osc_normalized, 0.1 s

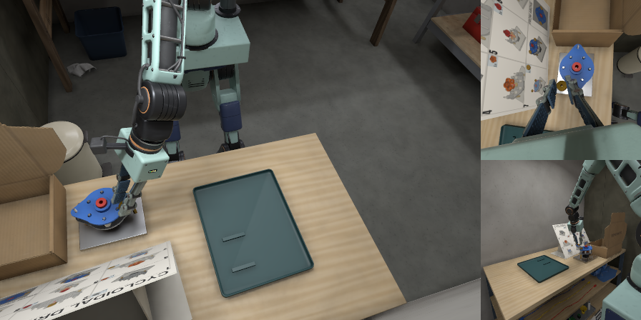R 549 -264 144, 16 -44 -88, -94 -35 0, 23. Base. Camera 905 -142 806, -51 21 -83, 27 96 8

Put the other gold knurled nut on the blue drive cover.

[-0.039, -0.139, 0.029, -0.088, -0.034, -0.011, 1.00, 0.000, 0.000, 0.000]
